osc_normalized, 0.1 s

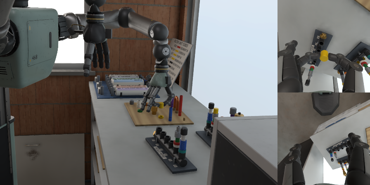R 361 -66 360, 0 0 -100, 0 100 0, 126, tips 0 -75 145, 23 74 147, 0 74 147, -23 74 147. L 560 220 155, 6 -14 -99, 72 69 -6, 16, tips 0 19 128, 23 -78 145, 0 -15 130, -23 -79 145. Base. Camera 711 -1074 573, -18 95 -27, 98 20 4

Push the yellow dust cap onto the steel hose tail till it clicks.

[-0.001, -0.002, 0.000, 0.000, 0.000, 0.000, -1.00, 0.000, 0.000, 0.000, 0.000, 0.000, 0.000, 0.000, 0.000, 0.000, 0.000, 0.000, 0.000, 0.063, -0.130, 0.024, 0.001, 0.002, -0.056, 0.99, 0.000, 0.000, 0.000, 0.000, 0.000, 0.000, 0.000, 0.000, 0.000, 0.000, 0.000, 0.000, 0.000, 0.000, 0.000]
